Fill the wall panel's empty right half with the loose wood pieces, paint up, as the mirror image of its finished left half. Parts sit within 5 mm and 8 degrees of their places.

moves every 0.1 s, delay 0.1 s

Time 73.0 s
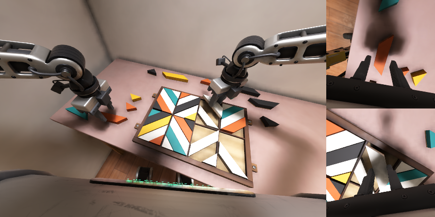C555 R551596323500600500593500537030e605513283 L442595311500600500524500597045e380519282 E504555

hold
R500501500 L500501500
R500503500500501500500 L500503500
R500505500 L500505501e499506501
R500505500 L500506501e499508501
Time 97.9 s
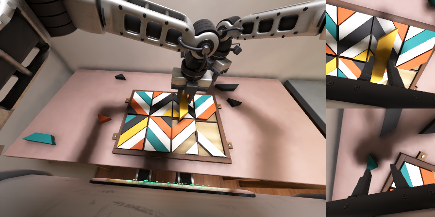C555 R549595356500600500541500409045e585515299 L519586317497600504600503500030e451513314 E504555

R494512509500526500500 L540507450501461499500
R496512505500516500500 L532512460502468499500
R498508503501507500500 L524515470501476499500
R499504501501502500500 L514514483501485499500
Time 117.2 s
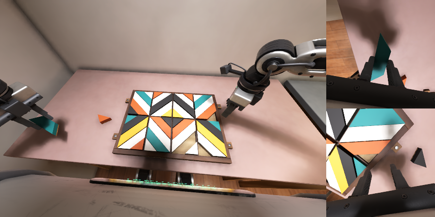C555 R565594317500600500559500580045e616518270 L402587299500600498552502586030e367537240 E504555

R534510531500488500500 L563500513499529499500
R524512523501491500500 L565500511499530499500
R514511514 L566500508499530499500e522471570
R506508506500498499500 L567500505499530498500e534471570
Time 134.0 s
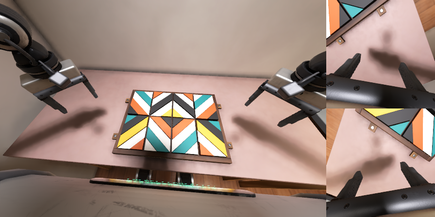C555 R576578300500600500436500577090e625523247 L427578310500600500424500435090e371527265 E504555

hold
hold
hold
hold
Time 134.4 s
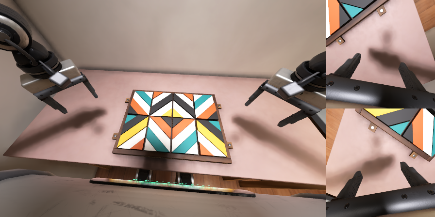C555 R576578300500600500436500577090e625523247 L427578310500600500424500435090e371527265 E504555

done
